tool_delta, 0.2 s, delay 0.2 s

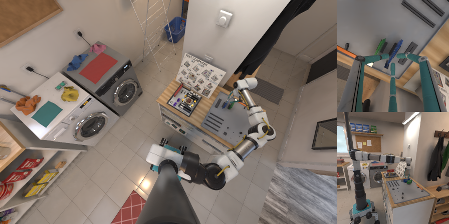R 576 972 487, 0 100 2, -84 -1 55, 27, tips 0 -20 200, 17 10 200, -17 10 200. Base. Camera 1065, -1 93 36, 100 1 0

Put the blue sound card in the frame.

R499501500500500500501t500500500i501500499m500500500 B500500500
